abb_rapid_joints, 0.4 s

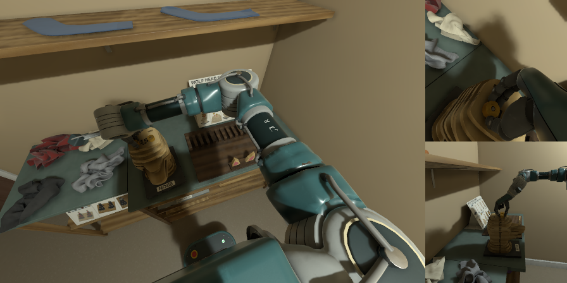R joints 89 9 -96 96 51 -78 84, 541 148 273, 0 0 -100, 99 16 0, 19, tips 13 28 124, 23 63 125, 6 61 125, -10 42 56, -22 42 51. Torso joints 812. Base. Head -20 53. Camera 124 -27 725, 56 -20 -80, -34 -94 0
MoveAbsJ [88.6,8.9,-95.8,95.5,50.8,-78.2,83.5], vmax, fine, tool0;
g_MoveTo 18.7;
Set_thumb [12.7,28.5,123.9];
Set_index [23.4,63.1,124.6];
Set_middle [5.9,61.4,125.0];
Set_ring [-10.4,42.3,55.8];
Set_little [-21.9,41.6,50.6];
Set_torso [812.2];
Set_base [0.0,0.0,0.0];
Set_head [-20.1,53.3];

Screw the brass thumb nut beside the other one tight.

MoveAbsJ [88.6,8.9,-95.8,95.5,50.8,-78.1,83.4], vmax, fine, tool0;
g_MoveTo 3.9;
Set_thumb [20.0,55.5,113.9];
Set_index [21.4,50.6,120.2];
Set_middle [5.4,48.1,119.4];
Set_ring [-10.6,42.5,55.6];
Set_little [-21.5,41.6,50.5];
Set_base [0.1,0.0,0.0];
Set_head [-20.0,53.2];
